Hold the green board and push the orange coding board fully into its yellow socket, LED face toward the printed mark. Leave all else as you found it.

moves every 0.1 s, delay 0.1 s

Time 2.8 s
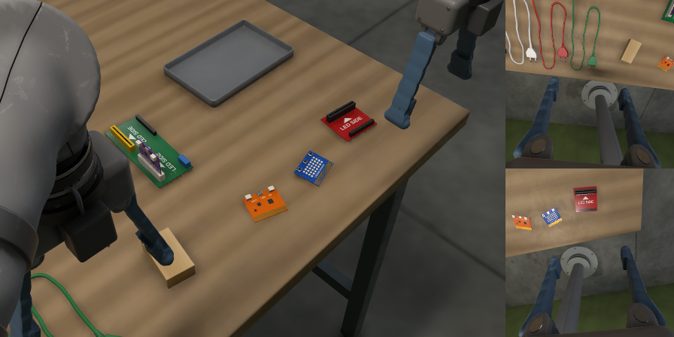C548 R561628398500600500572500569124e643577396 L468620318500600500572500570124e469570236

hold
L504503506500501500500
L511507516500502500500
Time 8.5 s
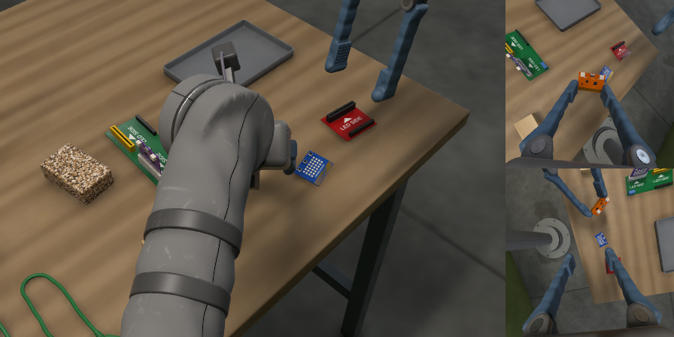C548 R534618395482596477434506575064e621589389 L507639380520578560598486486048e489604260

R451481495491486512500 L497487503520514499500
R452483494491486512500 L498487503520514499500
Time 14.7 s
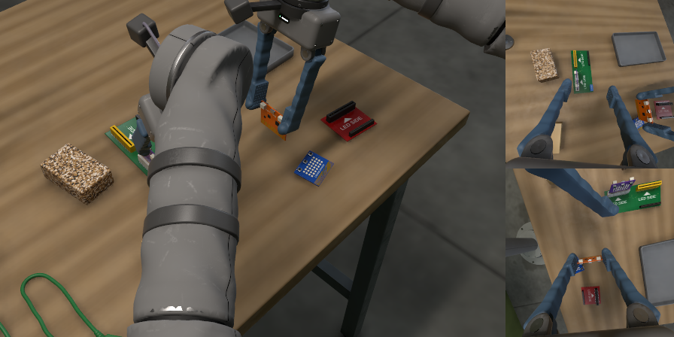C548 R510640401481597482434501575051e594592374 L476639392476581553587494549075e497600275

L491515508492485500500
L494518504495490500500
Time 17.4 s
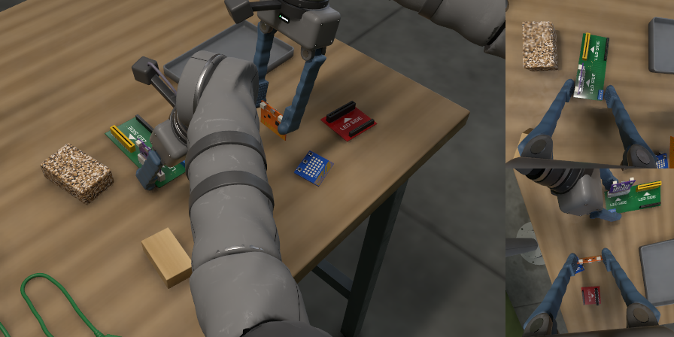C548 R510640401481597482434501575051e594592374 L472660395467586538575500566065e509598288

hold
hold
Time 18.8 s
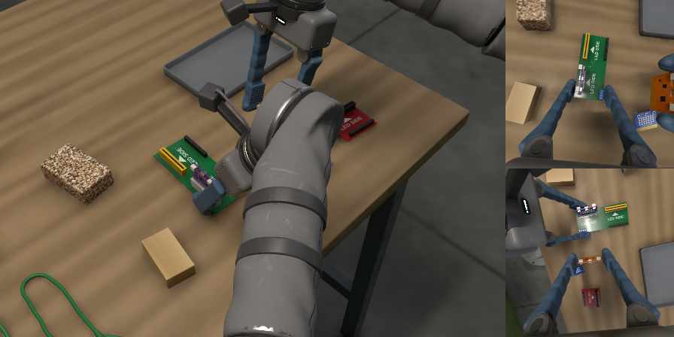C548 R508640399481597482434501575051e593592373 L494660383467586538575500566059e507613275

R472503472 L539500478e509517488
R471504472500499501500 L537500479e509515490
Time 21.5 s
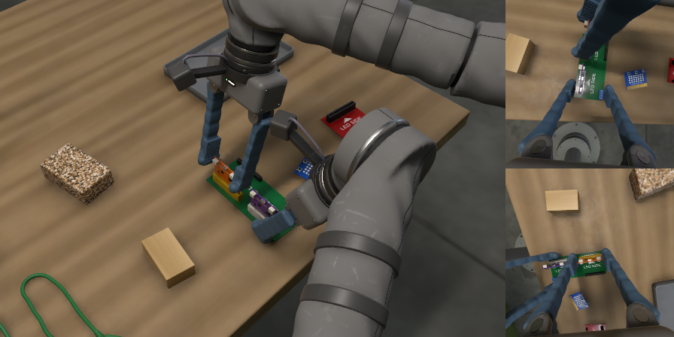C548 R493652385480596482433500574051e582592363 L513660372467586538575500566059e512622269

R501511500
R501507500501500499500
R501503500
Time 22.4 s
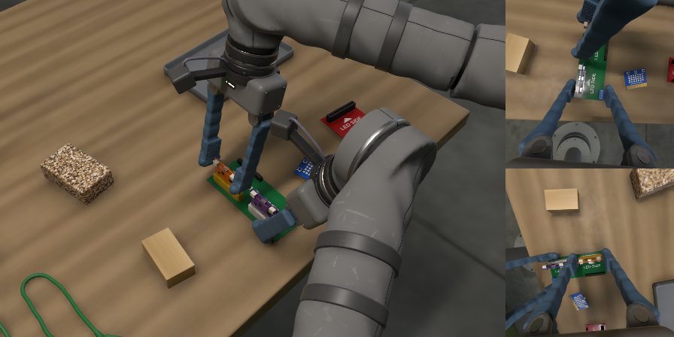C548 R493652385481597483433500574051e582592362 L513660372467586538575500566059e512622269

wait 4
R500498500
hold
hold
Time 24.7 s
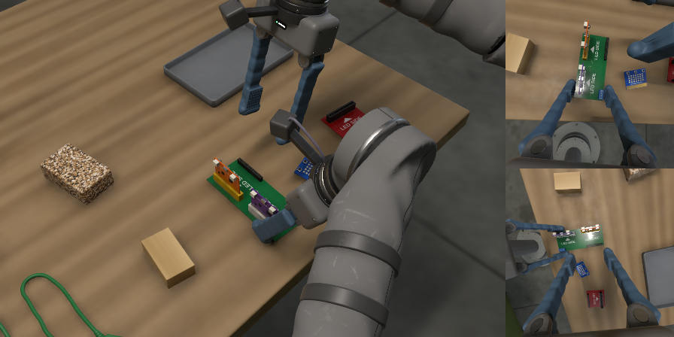C548 R510636395480597483433499575059e595595373 L513660372467587538575500566059e512622269

R519488512
hold
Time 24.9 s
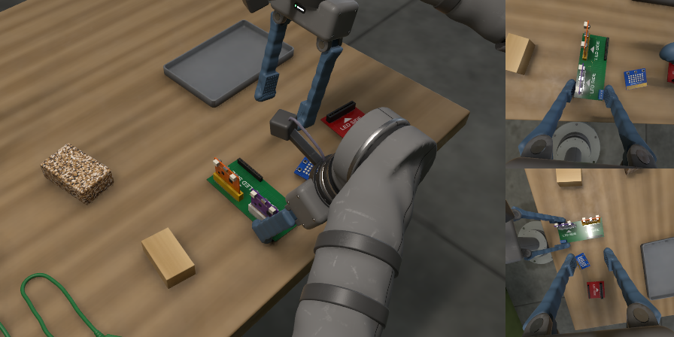C548 R514633398480597483433500575059e599595376 L513660372467587538575500566059e512622269

hold
hold
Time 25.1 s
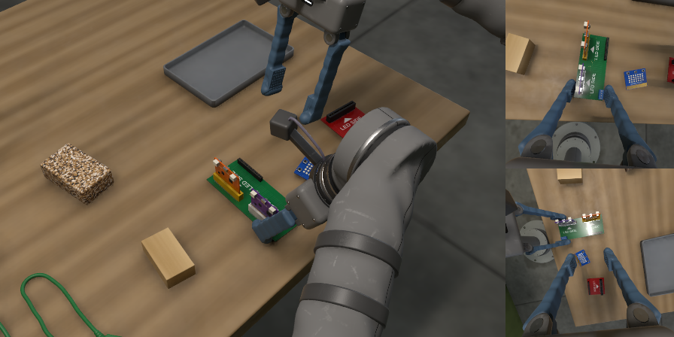C548 R516632399481597483433500574059e601595377 L513660372467587538575500566059e512622269

hold
R500500500
hold
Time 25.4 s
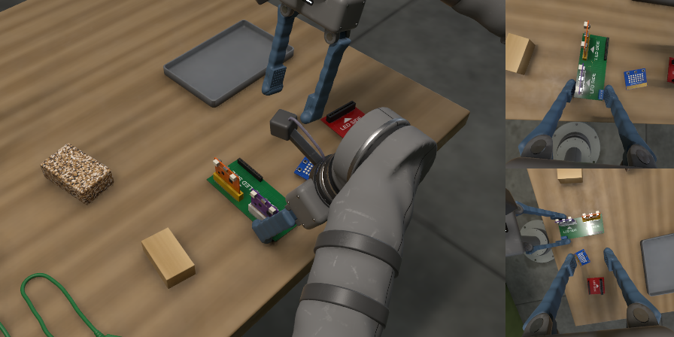C548 R516632399481597482433500574059e601594377 L513660372467587538575500566059e512622269

L494501503
L485500508
L473500514
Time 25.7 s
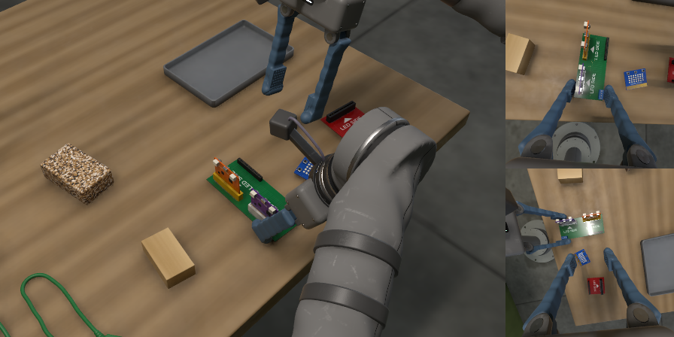C548 R516632399481597482433500574059e601594377 L513660372467587538575500566059e512622269

L465500519
L461500521
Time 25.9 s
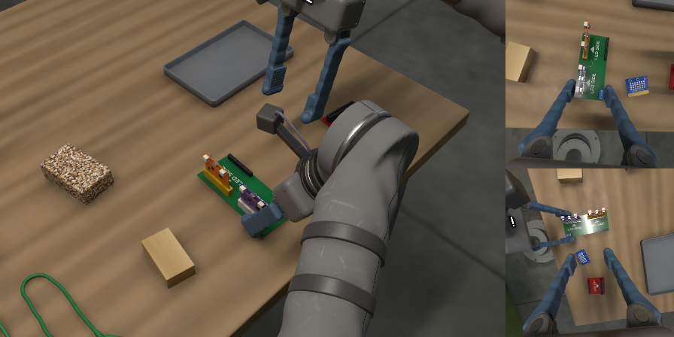C548 R516632399481597483433500574059e601594377 L508660375467587537575500566059e511621270

L459500522
L459500523
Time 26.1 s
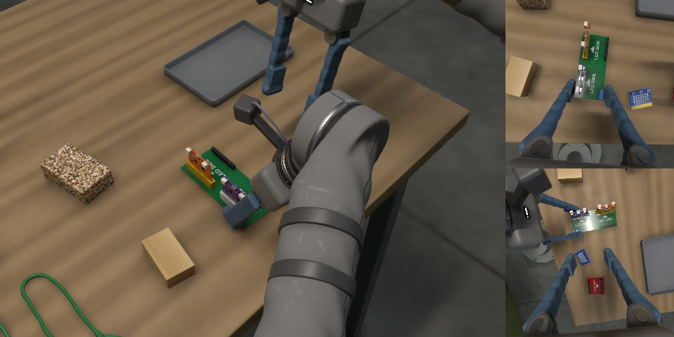C548 R516632399481597483433500574059e601594377 L501660378467587537575500566059e510618272

L458501523e491477515
L459501523
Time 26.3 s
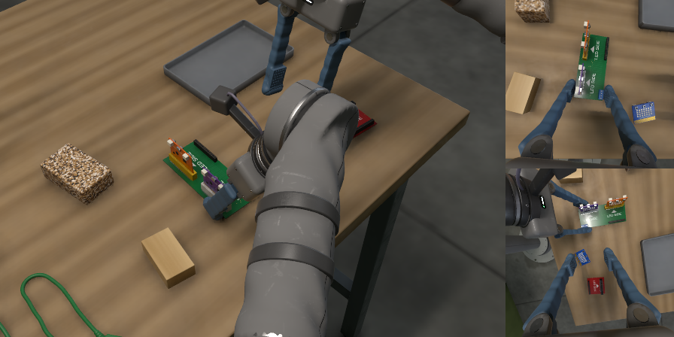C548 R516632399481597483433500574059e601594377 L495660382467587537575500566059e508614275

L458501523
L460501522
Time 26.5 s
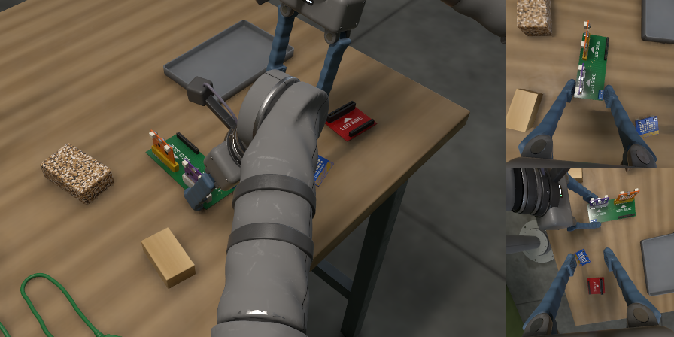C548 R516632399481597483433500574059e601594377 L488660386467587537575500566059e507610278

L460501522
L466501519
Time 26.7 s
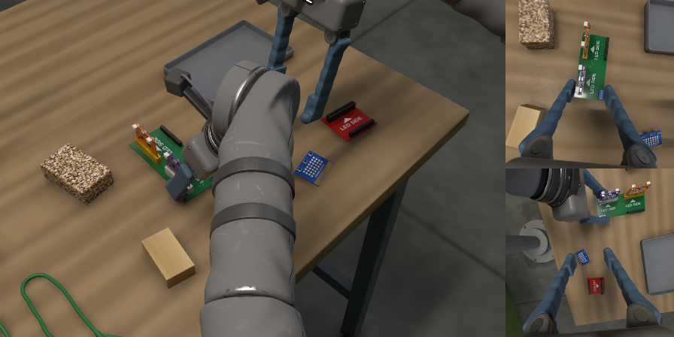C548 R516632399481597483433500574059e601594377 L481660390467587537575500566059e507606282

L474501514
L483501509
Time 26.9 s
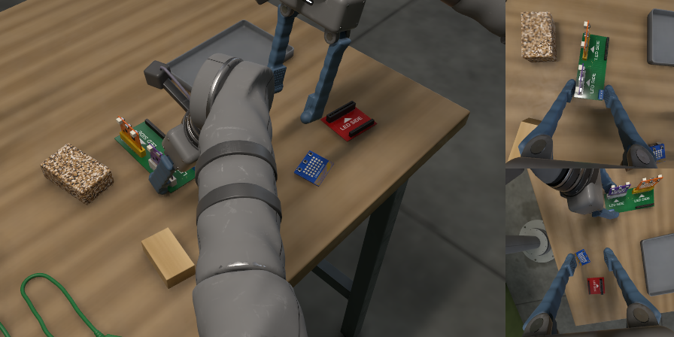C548 R516632399481597483433500574059e601594377 L475660393467587537575500566059e508602286

hold
hold
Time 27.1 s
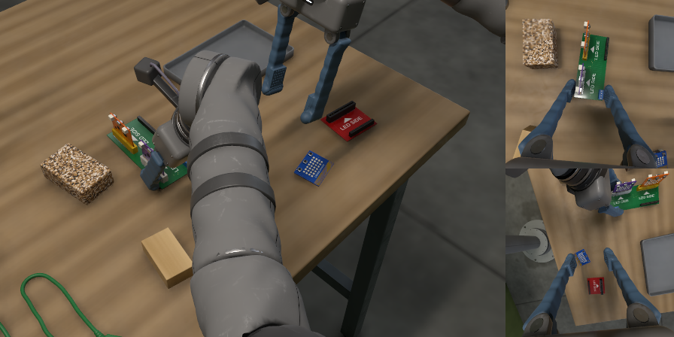C548 R516632399481597483433500574059e601594377 L473660394467587537575500566059e509599288

hold
hold
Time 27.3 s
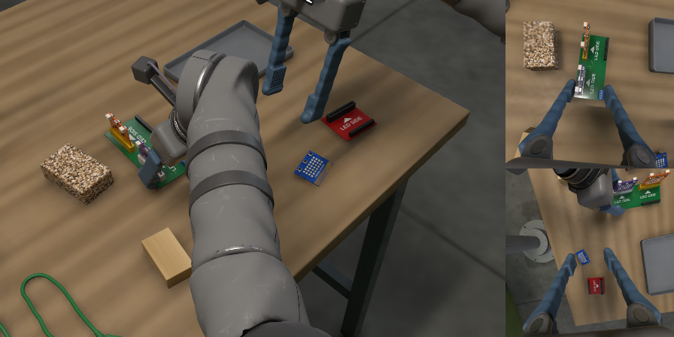C548 R516632399481597483433500574059e601594377 L472660395467587537575500566058e509598288

L500502500500500500517
hold
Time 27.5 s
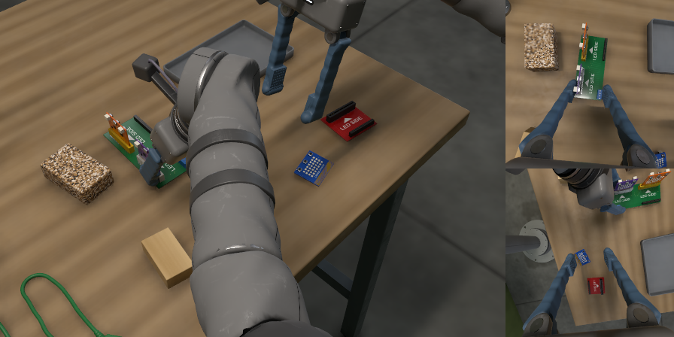C548 R516632399481597482433500574059e601594377 L472659395466586538575500566052e509598288

hold
hold
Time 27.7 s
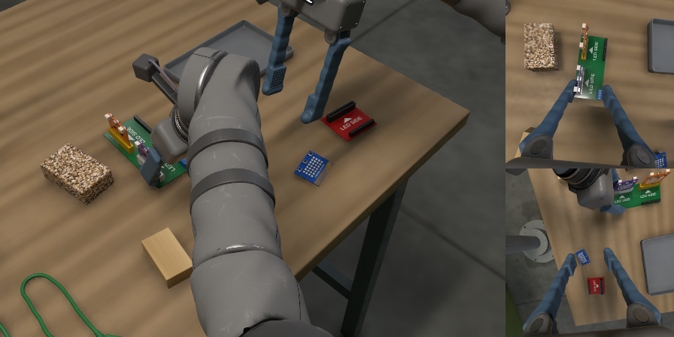C548 R516632399481597482433500574059e601594377 L472659395466586537575501566052e509598288

hold
hold
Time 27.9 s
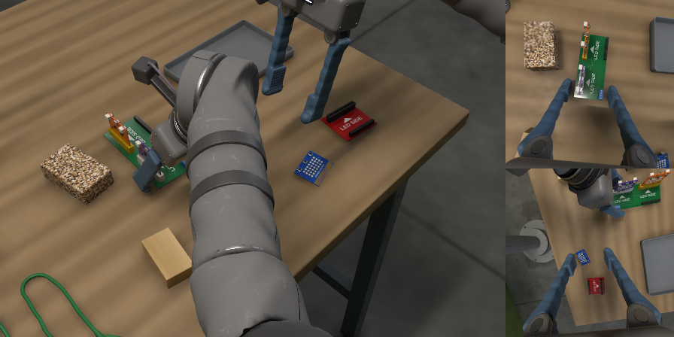C548 R516632399481597482433500574059e601594377 L472660395467587537575500566075e509598288

L500499501
L501489501
L501477500
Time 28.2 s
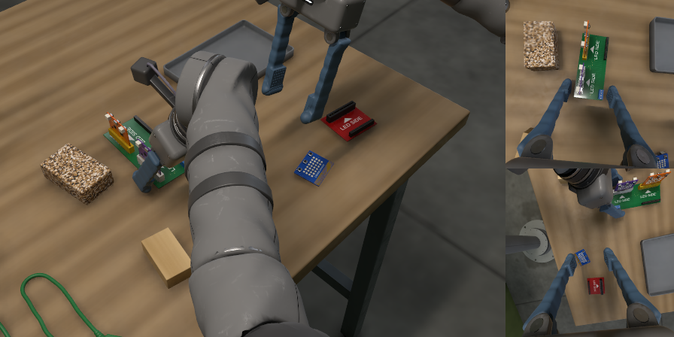C548 R516632399481597482433500574059e601594377 L472660395467587537575500566075e509599288

L504461497
L506452493e485493492
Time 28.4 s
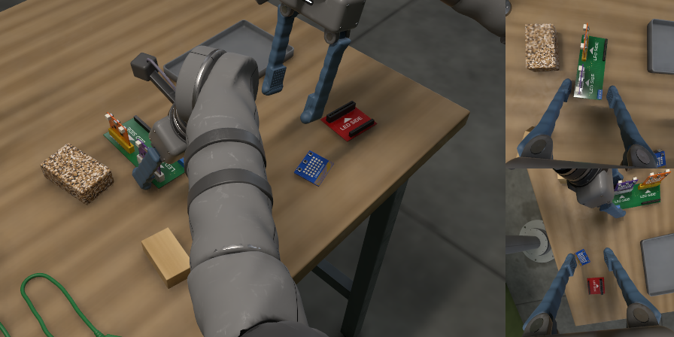C548 R516632399481597482433500574059e601594377 L472657395467587538575500566075e508598288

L507450491
L507453491
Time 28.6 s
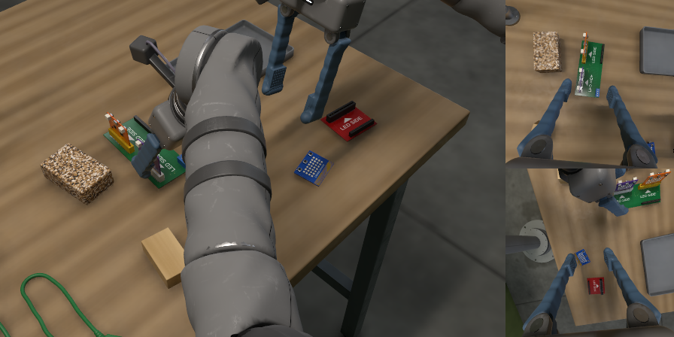C548 R516632399481597482433500574059e601594377 L473649394467586538575500566075e506597287

L506463493
L504474495
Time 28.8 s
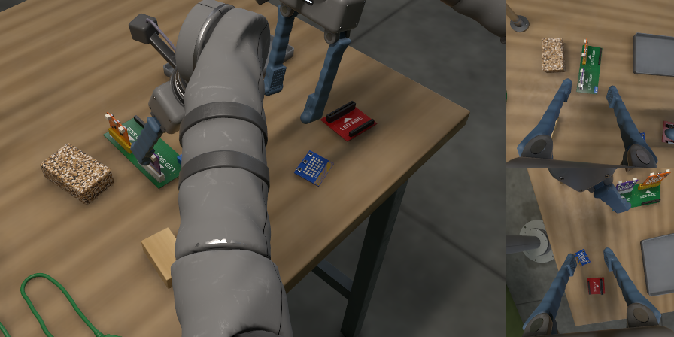C548 R516632399481597482433500574059e601594377 L474641392467586538575500566075e503596285

L502486497
L501494499
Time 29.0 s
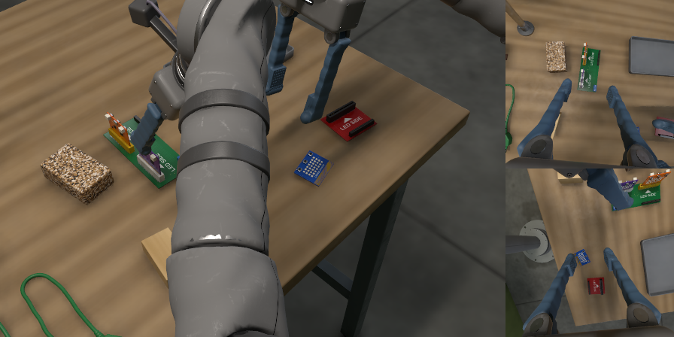C548 R516632399481597482433500574059e601594377 L475636391467586538575500566075e502595285

hold
hold
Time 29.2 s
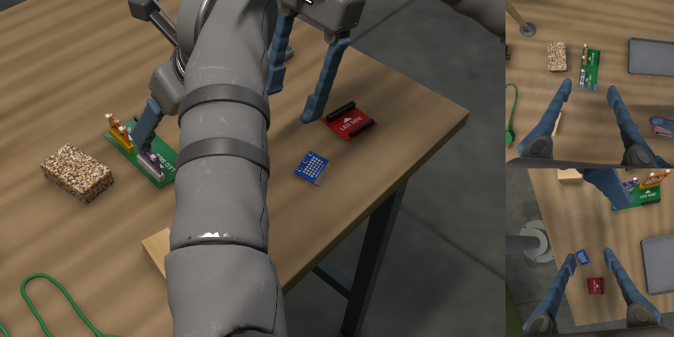C548 R516632399481597482433500574059e601594377 L475635391467586538575500566075e502595285

hold
hold
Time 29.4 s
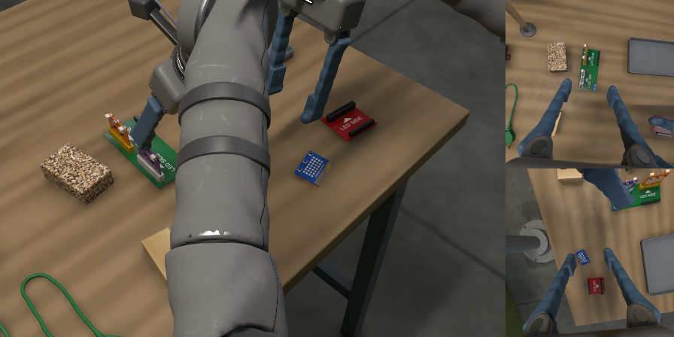C548 R516632399481597482433500574059e601594377 L475634391467587538575500566075e502595285

hold
hold
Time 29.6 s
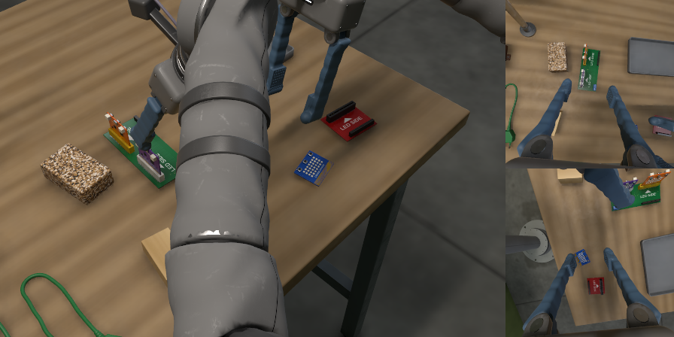C548 R516632399481597482433500574059e601594377 L475634391467587537575500566075e502595285

hold
hold
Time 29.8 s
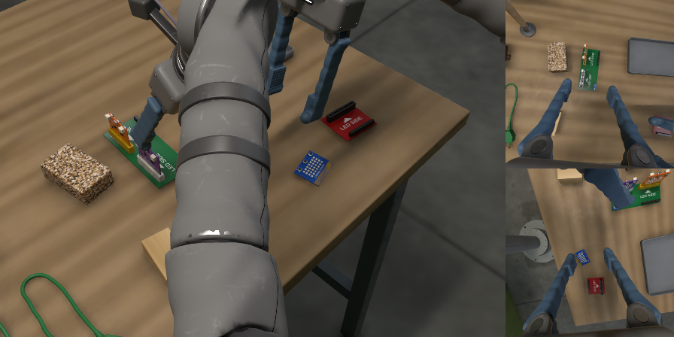C548 R516632399481597482433500574059e601594377 L475634391467587537575500566075e502595285

hold
hold
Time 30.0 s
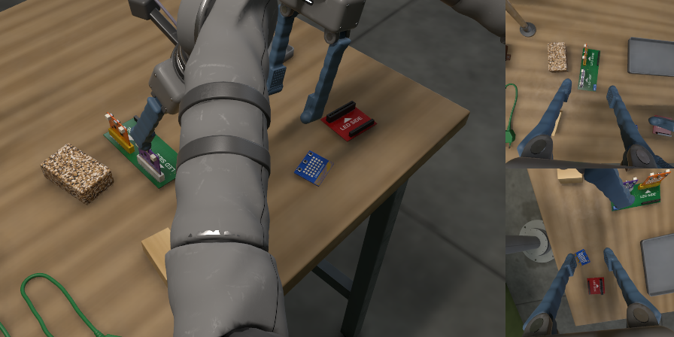C548 R516632399481597482433500574059e601594377 L475634391467587537575500566075e502595285

done
